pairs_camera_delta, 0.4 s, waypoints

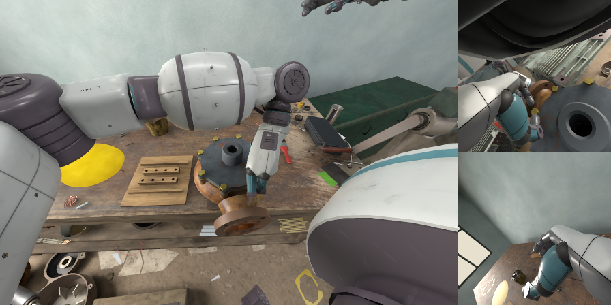R 280 -458 479, -88 48 8, -32 -69 65, 84, tips 21 6 153, 30 110 155, 6 110 155. L 68 83 424, -3 70 72, 21 -69 69, 14, tips 25 -34 133, 26 -83 135, 9 -54 91. Base. Head -38 48. Camera 556, 0 -67 -74

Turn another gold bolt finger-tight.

R: position x=+0 y=+0 z=+0 grip=-1 thumb thumb_x=+0 thumb_y=+0 thumb_z=+0 index index_x=+0 index_y=+0 index_z=+0 middle middle_x=+0 middle_y=+1 middle_z=+0 | L: position x=-10 y=-14 z=-11 rotation rx=+0.1 ry=-7.7 rz=-8.5 grip=-1 thumb thumb_x=+0 thumb_y=+0 thumb_z=+0 index index_x=+0 index_y=+0 index_z=+0 middle middle_x=+0 middle_y=+0 middle_z=+1
